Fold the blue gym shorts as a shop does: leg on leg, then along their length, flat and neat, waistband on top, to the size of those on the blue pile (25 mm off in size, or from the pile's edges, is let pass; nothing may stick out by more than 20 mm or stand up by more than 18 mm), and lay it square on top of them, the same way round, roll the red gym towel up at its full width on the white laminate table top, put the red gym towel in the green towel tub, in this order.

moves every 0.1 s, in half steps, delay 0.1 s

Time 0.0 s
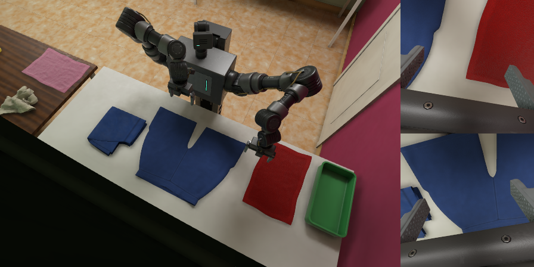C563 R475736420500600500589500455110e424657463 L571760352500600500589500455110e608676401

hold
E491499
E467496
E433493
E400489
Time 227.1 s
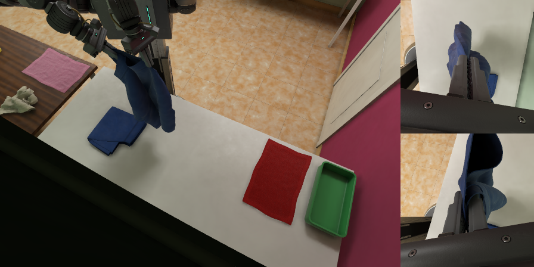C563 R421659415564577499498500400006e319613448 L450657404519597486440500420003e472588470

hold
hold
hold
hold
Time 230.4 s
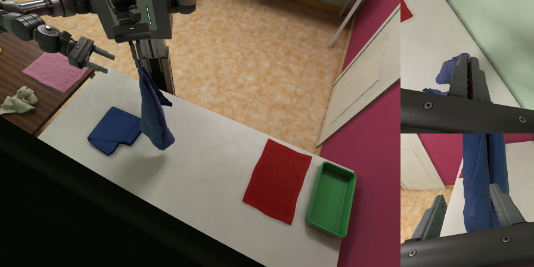C563 R412659405591537479477500403060e292641449 L447639383513572432404493474003e484586472

R490512506497516497500 L497490493487516494500
R486514508497518497504 L498492494490514495500
R486514508499518496500 L499492496490514495500
R486514508499518496500 L499492496490512495500
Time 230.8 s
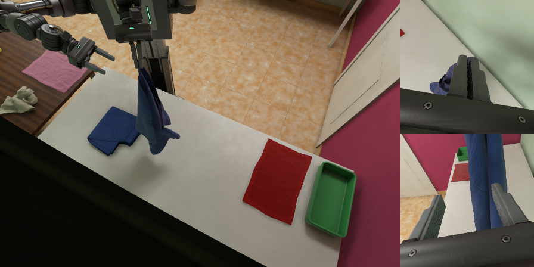C563 R410661406589534469468499405064e290642451 L447638381509566425401495484003e488587472

R485514506499520496500 L499492496492512495500
R485514506499520496503e489498511 L500492496492512495500
R486514508499520496500 L500492496490512495500
R484516508499520496500 L500494496490512495500
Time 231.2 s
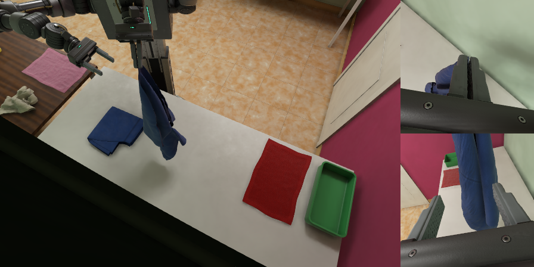C563 R407664407585532457455499411067e287644453 L447636380505561421400498493003e492587473

R486516508499518496500
R485514506499518496500
R485514506499518498500 L498498501
R485514506499518498503
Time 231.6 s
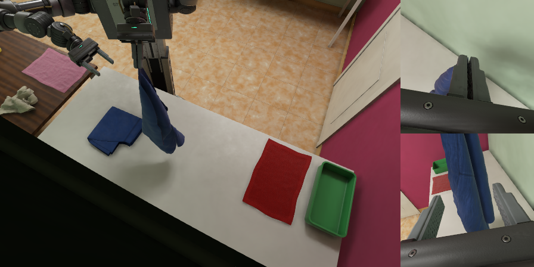C563 R403667409578528444442500418067e286644454 L447636379502557418400500498003e494587473

R488512507497516497500
R490512506497514497500
R491510505499512498500
R493508505499510498500
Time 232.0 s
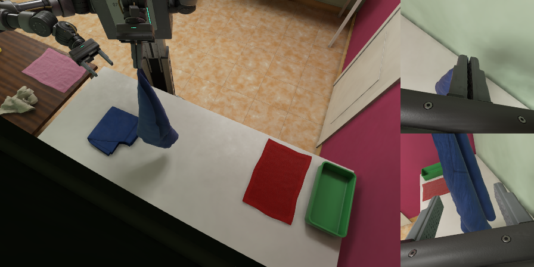C563 R401670409573526437434500425070e286644453 L447636379502557418400500498003e494587473

R494502502499508498500
hold
hold
R501500502
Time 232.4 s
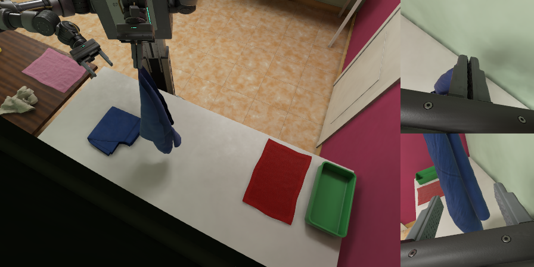C563 R400671410569525433430500428070e287643453 L447636379502557418400500498003e494587473

hold
hold
hold
hold
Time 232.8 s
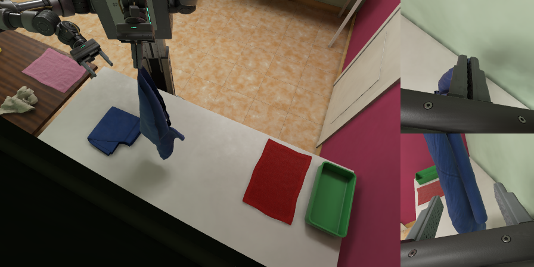C563 R400671410569526433430500428070e287643453 L447636379502557418400500498003e494587473

hold
hold
hold
hold
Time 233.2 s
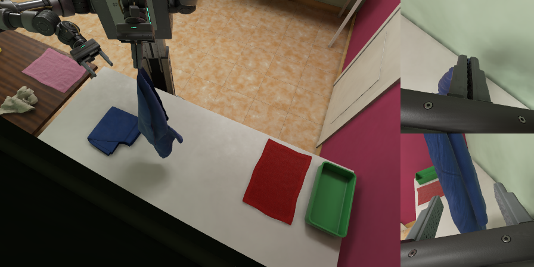C563 R400671410569526433430500428070e287643453 L447636379502557418400500498003e494587473

hold
hold
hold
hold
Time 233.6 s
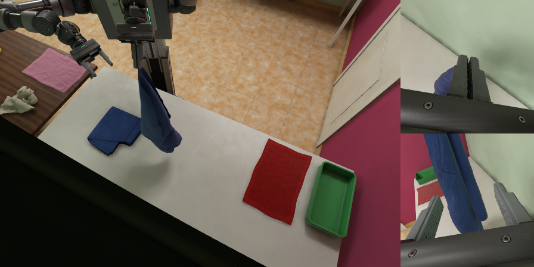C563 R400671410569526433430500428070e287643453 L447636379502557418400500498003e494587473

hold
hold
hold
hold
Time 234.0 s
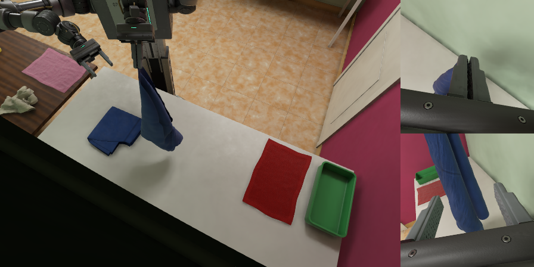C563 R400671410569526433430500428070e287643453 L447636379502557418400500498003e494587473

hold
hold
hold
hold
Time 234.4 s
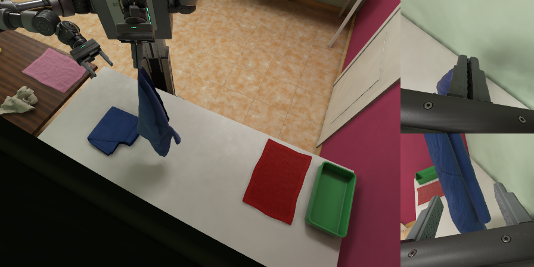C563 R400671410569526433430500428070e287643453 L447636379502557418400500498003e494587473

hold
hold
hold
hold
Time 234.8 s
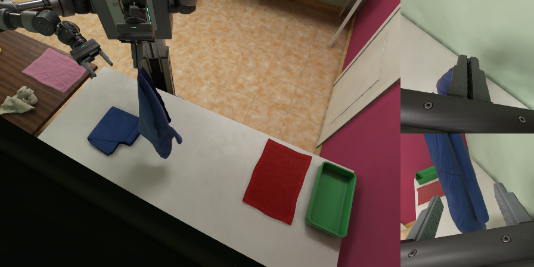C563 R400671410569526433430500428070e287643453 L447636379502557418400500498003e494587473

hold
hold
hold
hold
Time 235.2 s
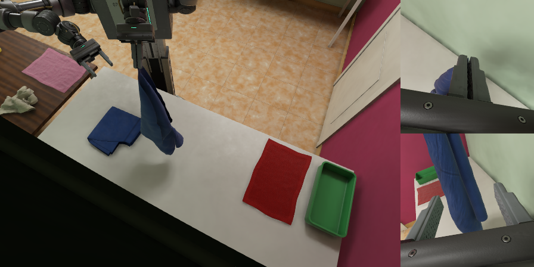C563 R400671410569526433430500428070e287643453 L447636379502557418400500498003e494587473

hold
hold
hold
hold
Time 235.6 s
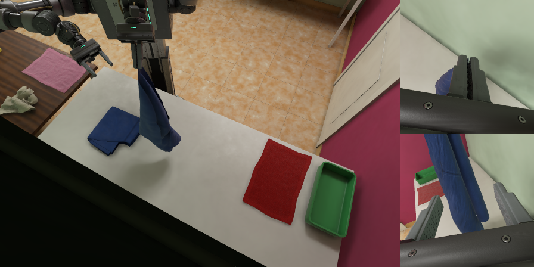C563 R400671410569526433430500428070e287643453 L447636379502557418400500498003e494587473

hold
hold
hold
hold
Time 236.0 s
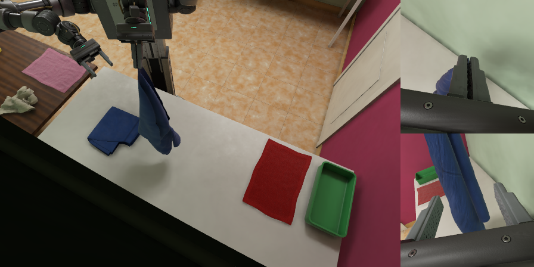C563 R400671410569526433430500428070e287643453 L447636379502557418400500498003e494587473

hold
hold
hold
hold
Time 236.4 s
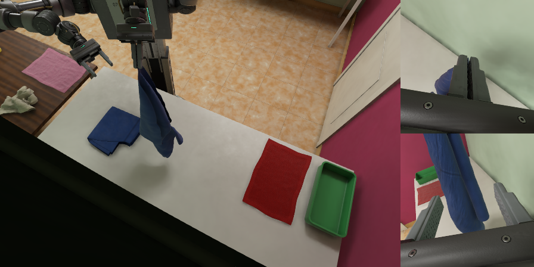C563 R400671410569526433430500428070e287643453 L447636379502557418400500498003e494587473

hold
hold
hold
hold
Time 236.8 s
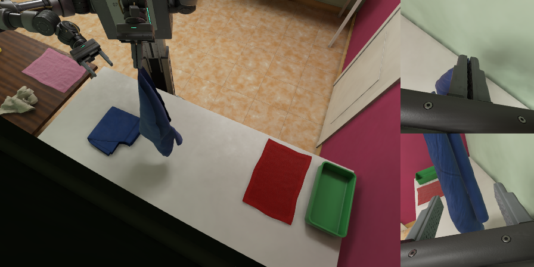C563 R400671410569526433430500428070e287643453 L447636379502557418400500498003e494587473

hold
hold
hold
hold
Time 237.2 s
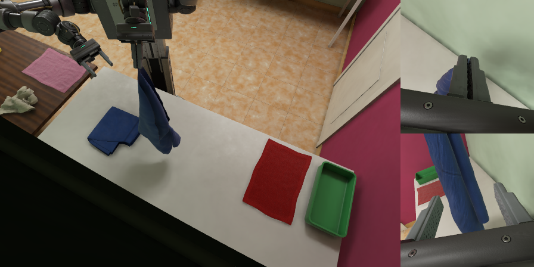C563 R400671410569526433430500428070e287643453 L447636379502557418400500498003e494587473

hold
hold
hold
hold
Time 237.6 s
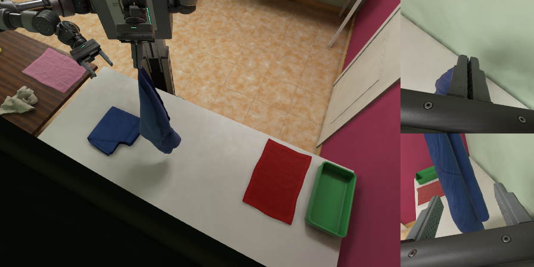C563 R400671410569526433430500428070e287643453 L447636379502557418400500498003e494587473

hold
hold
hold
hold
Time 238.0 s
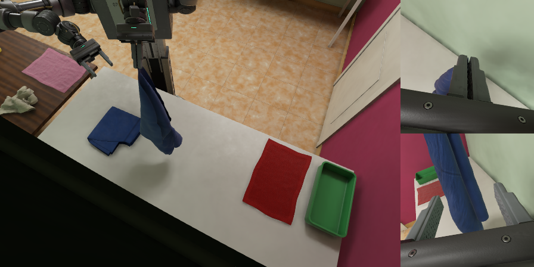C563 R400671410569526433430500428070e287643453 L447636379502557418400500498003e494587473

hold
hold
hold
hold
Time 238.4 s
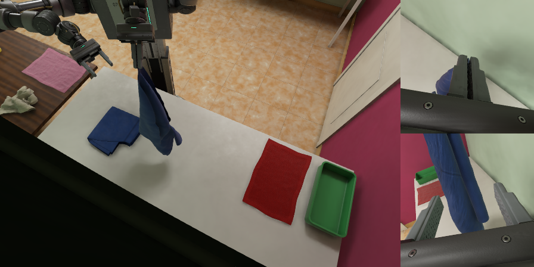C563 R400671410569526433430500428070e287643453 L447636379502557418400500498003e494587473

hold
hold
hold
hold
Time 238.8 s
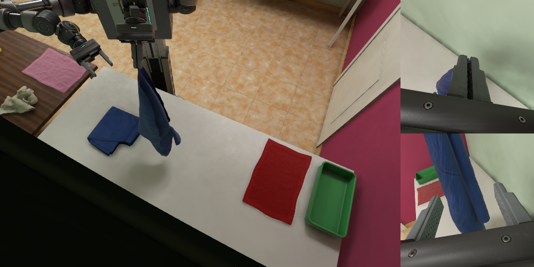C563 R400671410569526433430500428070e287643453 L447636379502557418400500498003e494587473

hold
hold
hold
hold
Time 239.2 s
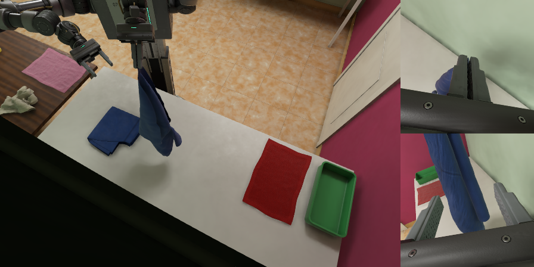C563 R400671410569526433430500428070e287643453 L447636379502557418400500498003e494587473

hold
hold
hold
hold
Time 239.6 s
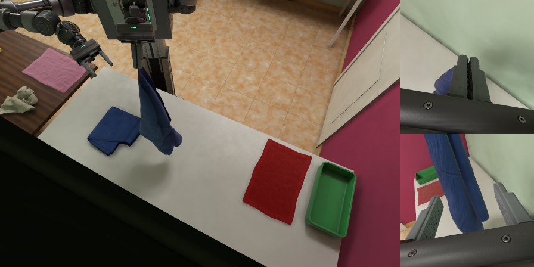C563 R400671410569526433430500428070e287643453 L447636379502557418400500498003e494587473

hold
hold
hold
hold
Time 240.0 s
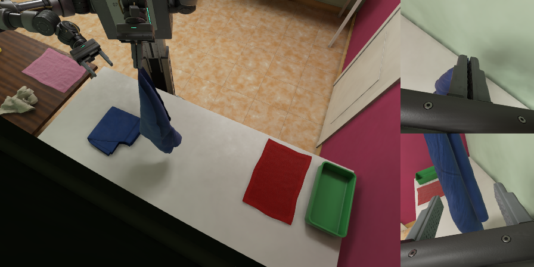C563 R400671410569526433430500428070e287643453 L447636379502557418400500498003e494587473

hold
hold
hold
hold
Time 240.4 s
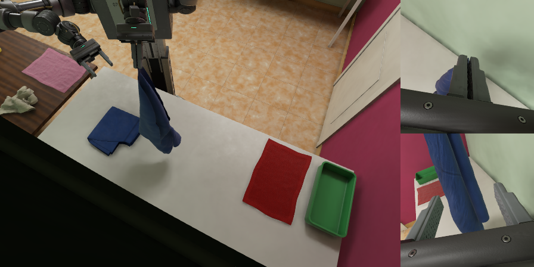C563 R400671410569526433430500428070e287643453 L447636379502557418400500498003e494587473

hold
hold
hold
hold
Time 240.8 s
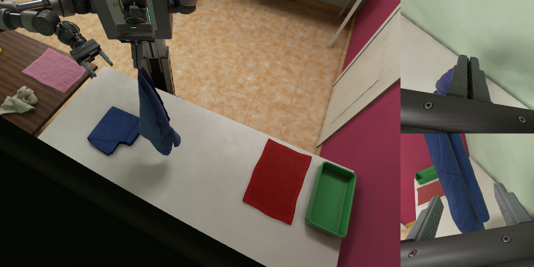C563 R400671410569526433430500428070e287643453 L447636379502557418400500498003e494587473

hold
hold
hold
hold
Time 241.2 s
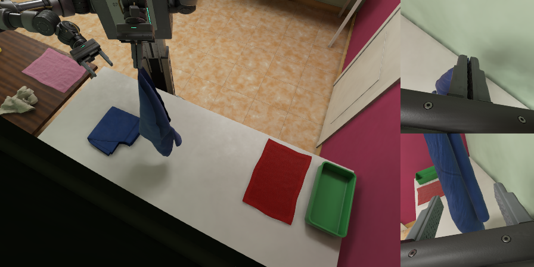C563 R400671410569526433430500428070e287643453 L447636379502557418400500498003e494587473

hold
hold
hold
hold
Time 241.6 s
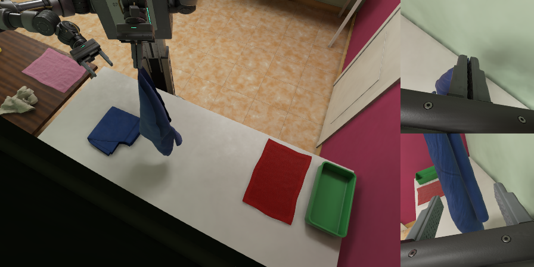C563 R400671410569526433430500428070e287643453 L447636379502557418400500498003e494587473

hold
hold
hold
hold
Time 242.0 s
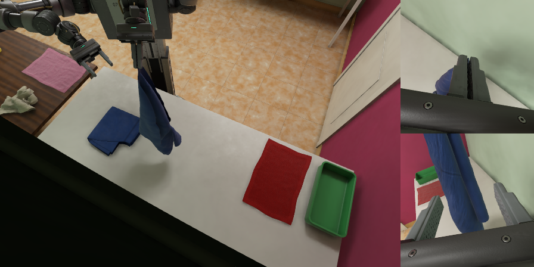C563 R400671410569526433430500428070e287643453 L447636379502557418400500498003e494587473

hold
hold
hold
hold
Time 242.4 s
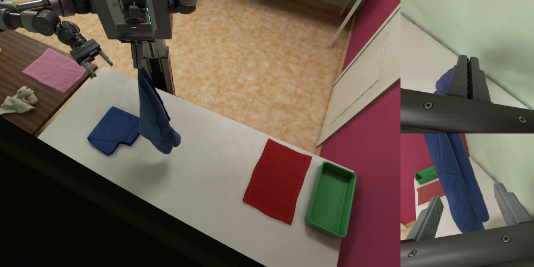C563 R400671410569526433430500428070e287643453 L447636379502557418400500498003e494587473

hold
R500500500 L497498499498498507500
R499502498500502500500 L495498498499494513500
R501502497500504500500 L493500494496490519500
R501502497 L493500494497488520500
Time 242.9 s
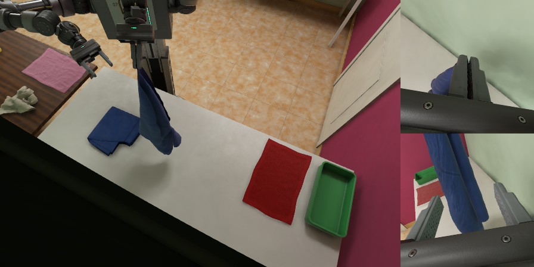C563 R400671410569525432429500429070e288643452 L446636379500557418400492494003e495588472

R501502497500504500500 L491500493496488523500
R499502496500506500500 L491498493497488525500
R499502496 L489498494497486527500
R499502496500504500500 L491498493496484529500
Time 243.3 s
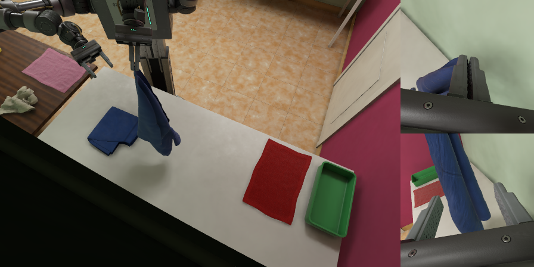C563 R400672409567526430427500431070e289642451 L444636377498555416404475485003e495589469

R499502496500506500500 L489500494496484529500
R499502496500506500500 L488500492496484529500
R500504496500506500500 L487500490495484532500e495506491
R500504496500506500500 L487500490496482534500
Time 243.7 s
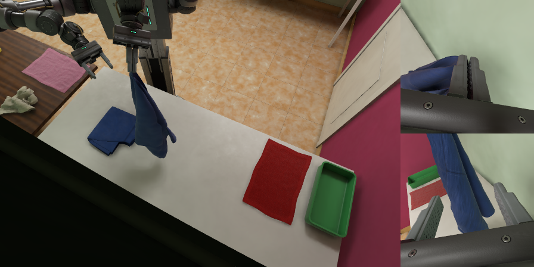C563 R399672408564525427425500434070e291640450 L442636375497552415414455476003e495591467

R500504496500506500500 L487498490496482534500
R499502496499506503500 L487498490496482534500
R499502496499506503500 L487498490495480536500
R500502496500508500500 L486500491495480536500
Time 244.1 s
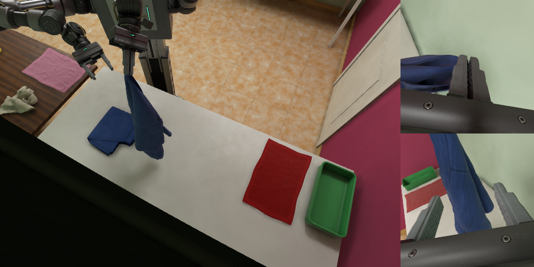C563 R399673407560526425422499437070e294637449 L439636372496549413432435467003e494593464

R500504494500508500500 L486500491495482536500
R500502494500506500500 L487500490494482534500
R498504494500506500500 L487498490496480534500
R499504496500506500500 L486500491496480534500
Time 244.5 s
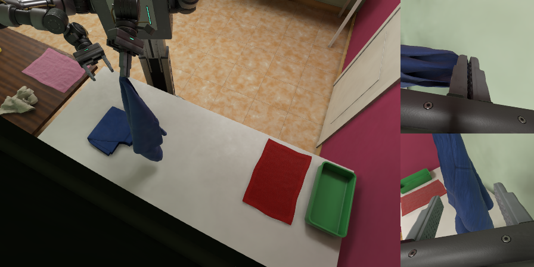C563 R399674405557526422419500441070e298634448 L437636370496545411455420461003e492595461

R499504496500506500500 L484498491497482536500e486506491
R499504496500506500500 L488500492496482534500
R500502496500506500500 L490498491495482532500
R500502496500506500500 L490498491495484532500
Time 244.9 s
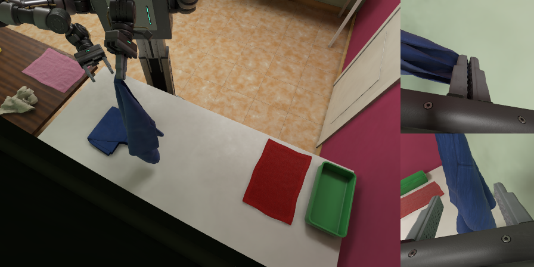C563 R399674404554526420417500445070e302631446 L434637368498542409480411459003e489597458

R500502496500506500500 L488498492495484532500
R499502496500506500500 L488500492496484529500
R499502496500506500500 L488500492496486527500
R499502496500506500500 L491498493495486526500
